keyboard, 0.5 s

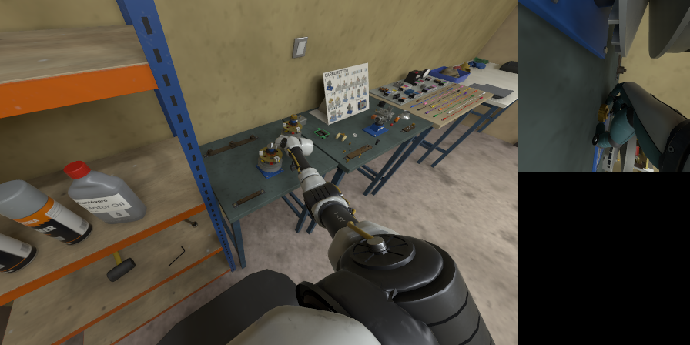R 143 608 753, 25 65 72, -94 0 33, 26, tips 16 18 106, 17 75 108, 6 43 74, -10 40 66, -21 39 60. Base. Head -31 46. Camera 611, 1 74 68, 100 -1 0

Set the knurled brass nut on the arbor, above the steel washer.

> x8 thumb 0 5 0 index 1 -7 0
